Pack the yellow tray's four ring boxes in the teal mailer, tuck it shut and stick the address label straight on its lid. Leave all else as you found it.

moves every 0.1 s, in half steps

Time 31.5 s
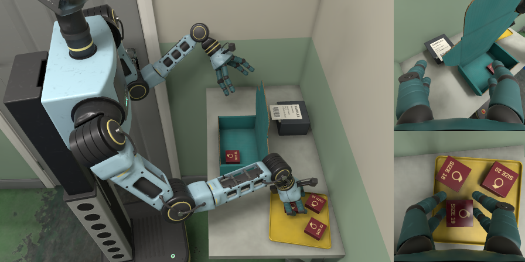C550 R571757380543590496490500400045t519470631i519531631m481533632r481468632e476702355 L529711480561564454441500420112t519566631i519434631m481434631r481566631e432712481

R497464497e512486468
R482436496m500495499e495496467
R457414494m500494499r500505499
R424412495500496500500r500506499
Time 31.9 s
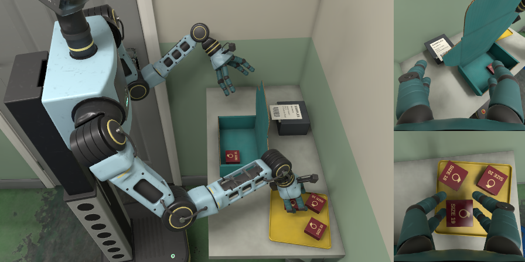C550 R569749379544590496490500400045t519470631i519531631m481532631r481468631e475701348 L529711480561564454441500420112t519566631i519434631m481434631r481566631e432712481

R393426494
R371444504500494500500m500493499
R362458515501494503500e420520454
R367466538r500507499e432516472
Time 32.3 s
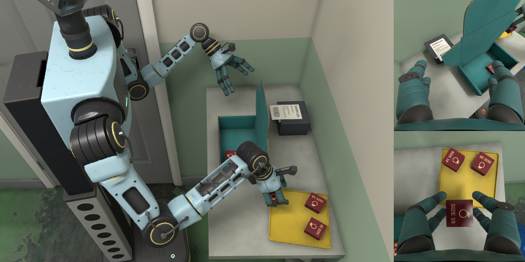C550 R550738379545589498494501400045t519470631i519531631m481532631r481468631e463705340 L528711480561564454441500420112t519566631i519434631m481434631r481566631e432712481

R378474562499496502500m500492499
R406482594499496502500m500492498
R434490619
R459494637m500492498r500508499e525518587
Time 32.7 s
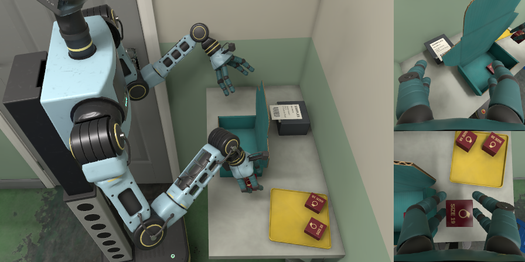C550 R533735392544590499496500400045t519470631i519531631m481532631r481468631e456708342 L528711480561564454441500420112t519566631i519434631m481434631r481566631e432712481

R475496644499498502500e535512599
R481496647m500491499e537504604
R483498646r500509499e531498608
R483498646e528490609
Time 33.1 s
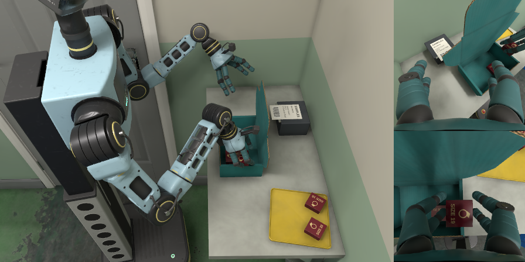C550 R530735416543590498496499400045t519470631i519531631m481532631r481468631e462709359 L529711480561564454441500419112t519566631i519434631m481434631r481566631e432712481

R483498646503496499500
R483500646m500491499
R484504644m500490499r500510498e531466599
R484516615e529468574
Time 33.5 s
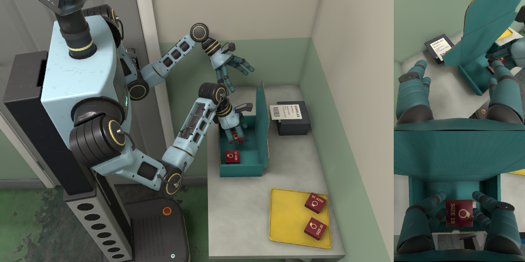C550 R527735440544590498498499400045t519470631i519531631m481532631r481468631e466706377 L529711481561564454441500419112t519566631i519434631m481434631r481566631e432712481

R486532575e518478543
R489534535502498501500r500510498
R493524510
Rm500489498r500511498
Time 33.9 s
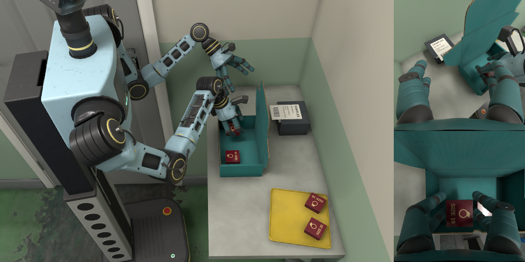C550 R526740450544590499498499400045t519470631i519531631m481532631r481468631e468703383 L529711481561564454441500420112t519566631i519434631m481434631r481566631e432712481

hold
hold
Rm500488498
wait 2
Rr500512498
R500498496
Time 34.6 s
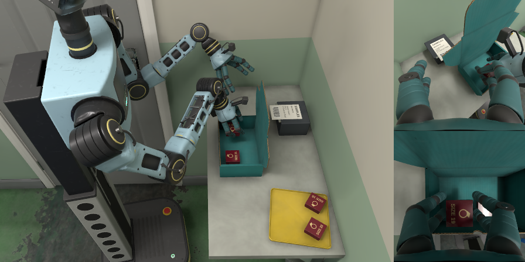C550 R526740450544590499499500400045t519470631i519531631m481532631r481468631e468703383 L529711481561564454441500420112t519566631i519434631m481434631r481566631e432712481

Rm500487497
hold
hold
R496518498
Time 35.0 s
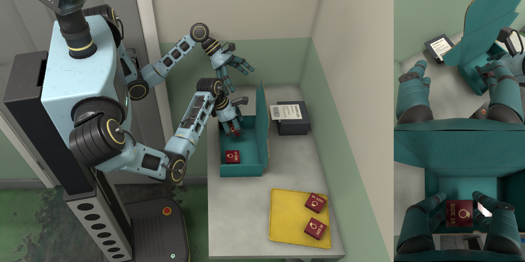C550 R526740450544590499499500400045t519470631i519531631m481531631r481468631e468703383 L529711481561564454441500420112t519566631i519434631m481434631r481566631e432712481

R495540498r500513498
R492568499m500487497r500513497e498504490
R493582497e500504491
R495576498r500514497
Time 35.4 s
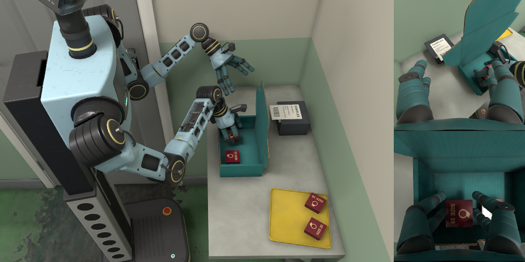C550 R525751450544590499498499400045t519470631i519531631m481531631r481468631e467704382 L529711481561564454441500420112t519566631i519434631m481434631r481566631e432712481

R496558498t500494500i500506500m500493498r500508498
R496534498t500489500i500510500m500499499r500502499
R496518498m500501500r500500499
Rm500502500r500498500
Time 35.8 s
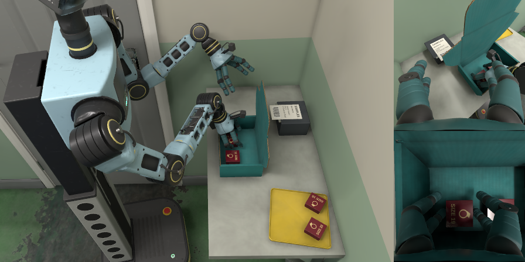C550 R525758450544590499499500400063t519460631i519539631m481533631r481467631e467704382 L529711481561564454441500420112t519566631i519434631m481434631r481566631e432712481

Ri500503500m500503500r500497500
Rm500504500r500496500
R499498497m500505500r500494500
Rm500506501r500494501
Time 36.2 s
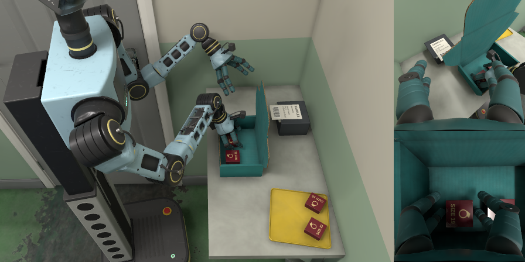C550 R525758450544590499499500400065t519459631i519540631m481537631r481463631e466704382 L529711481561564454441500420112t519566631i519434631m481434631r481566631e432712481

hold
Rm500503500r500497500
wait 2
R499478497
R501454498
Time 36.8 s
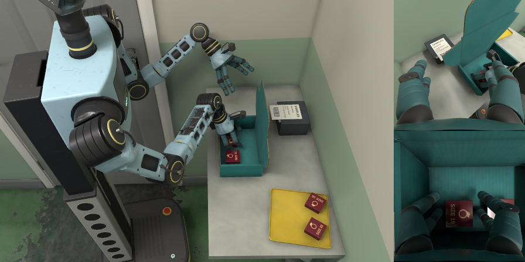C550 R525757450544590499499500400065t519459631i519540631m481541631r481459631e466704382 L529711481561564454441500420112t519566631i519434631m481434631r481566631e432712481

R503416499
R505390493i500499500m500499500r500501500e519492497
R505390465500504496500t500504500i500494500m500493500r500507500e517498477
R507410431499506488500t500500499i500500499m500499500r500501500e512508448
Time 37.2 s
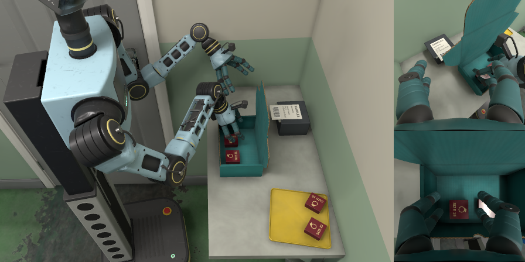C550 R526742449544590500499501400064t519459631i519539631m481540631r481460631e468704381 L529711481561564454441499420112t519566631i519434631m481434631r481566631e432712481

R508444394497510483500t500504500i500495500m500494500r500506500e485524425
R507470370496512479500t500501500i500501500m500501500r500499500e465532412
R509488357496514479500t500501500i500501500e455530399
R508494355495516476500t500499500e445524397
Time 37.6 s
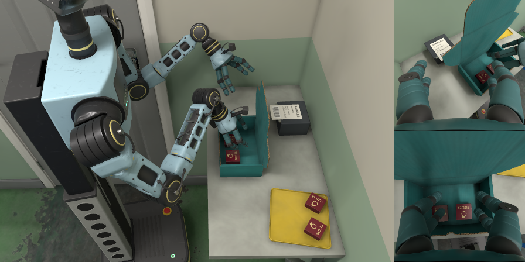C550 R527734430553585497493501400060t519462631i519538631m481537631r481463631e464708366 L529711480561564454441499420112t519566631i519434631m481434631r481566631e432712481

R508496353495516476500m500502500e440516399
R508498355495516476500r500499500
R508498353494516478500
R512498354494516478500
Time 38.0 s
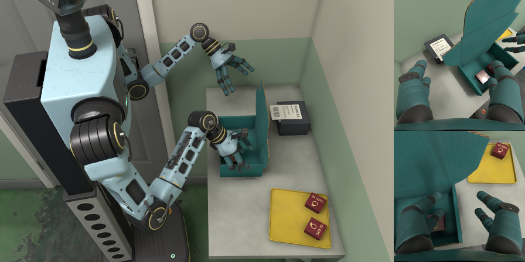C550 R529734406563577491484501401062t519461631i519539631m481539631r481462631e455710349 L529711480561564454441499420112t519566631i519434631m481434631r481566631e432712481

R527500359494518480500
R544506366496522481500e464488438
R569512380496526485500
R586516394496528489500e506502507
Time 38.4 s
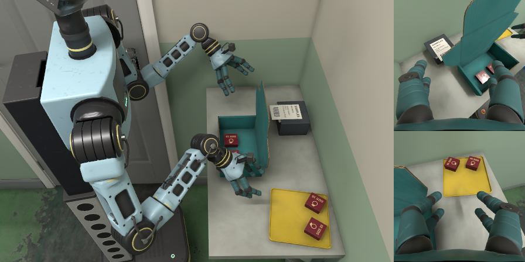C550 R536735384569570482473501404062t519461631i519539631m481539631r481461631e449708337 L528711480561564454441500420112t519566631i519434631m481434631r481566631e432712481

R604520408498532495500e528506534
R612526420499532497500
R620530433498532499500
R624532441498528499500
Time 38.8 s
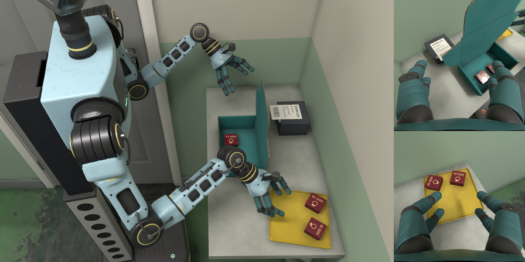C550 R555739369566568469457500410062t519461631i519539631m481539631r481461631e456708343 L529711480561564454441500419112t519566631i519434631m481434631r481566631e432712481

R627532449500528500500
R623532454500526500500e605466553
R603526465501520498500
R578518473501514498500
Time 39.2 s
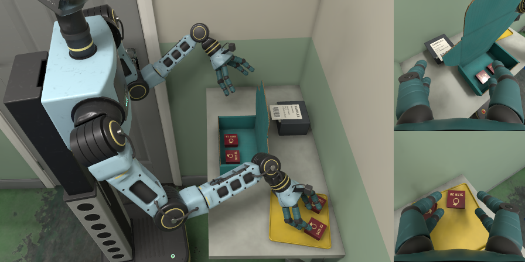C550 R575744361560569459443500418062t519461631i519539631m481539631r481461631e472704352 L529711480561564454441500419112t519566631i519434631m481434631r481566631e432712481

R544510485501508498500
hold
R504500500
hold
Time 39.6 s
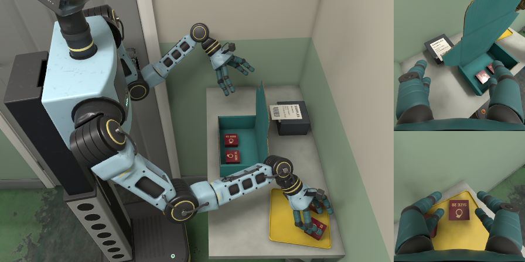C550 R581746359559568456440500420062t519461631i519539631m481539631r481461631e477701355 L529711480561564454441500420112t519566631i519434631m481434631r481566631e432712481

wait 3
R497498501
hold
R499498502
hold
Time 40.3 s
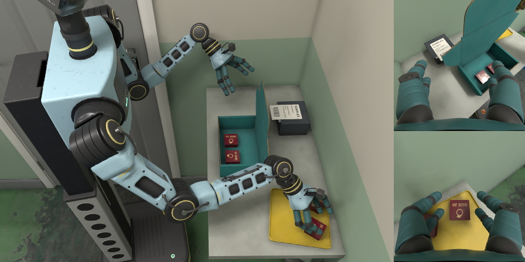C550 R581746359559568457441500420062t519461631i519539631m481539631r481461631e477701355 L529711480561564454441500420112t519566631i519434631m481434631r481566631e432712481

R499498502
R497498501
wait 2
R502508496
R505520493
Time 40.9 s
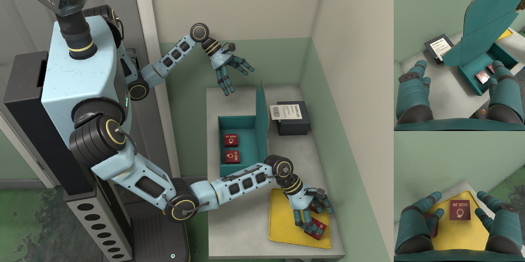C550 R581746359559568457441500420062t519461631i519539631m481539631r481461631e478701355 L529711480561564454441500420112t519566631i519434631m481434631r481566631e432712481

R509534489500502500500
R511544490
R508544492
R502538496t500505500i500495500m500495500r500505500
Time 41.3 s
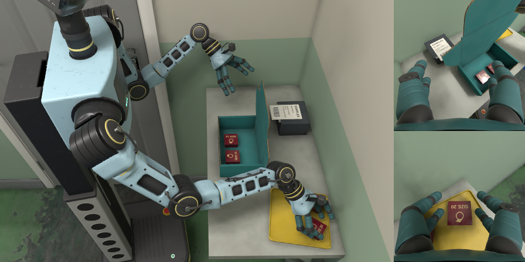C550 R583753358558568456440500420062t519461631i519539631m481539631r481461631e480700358 L529711480561564454441500420112t519566631i519434631m481434631r481566631e432712481

R498524499
R498514499t500505500i500495500m500495500r500505500
Rt500505500i500495500m500495500r500505500
Rt500502500i500497500m500497500r500503500
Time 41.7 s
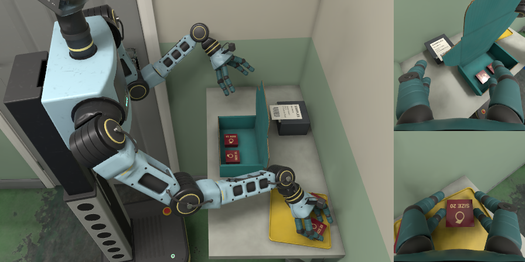C550 R583756357558568456440500420051t519467631i519534631m481534631r481466631e481699359 L529711480561564454441500420112t519566631i519434631m481434631r481566631e432712481

Rt500505499i500492499m500492499r500508499
R497498501t500507499i500488498m500487498r500513498
Rt500508499i500487498m500486498r500514498
Rt500499501i500503501m500498500r500501500
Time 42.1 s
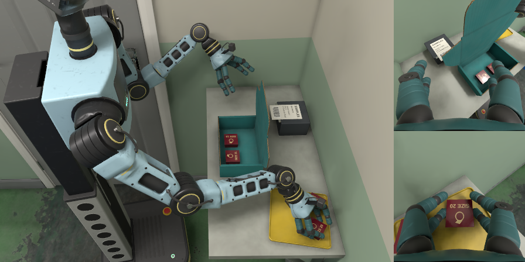C550 R584756358558568456440500420034t519474630i519524630m481532631r481469631e481699359 L529711480561564454441500420112t519566631i519434631m481434631r481566631e432712481

Rt500496501i500507501r500501500
Rm500498500
Rm500497500
Rm500496500r500503500e504494495
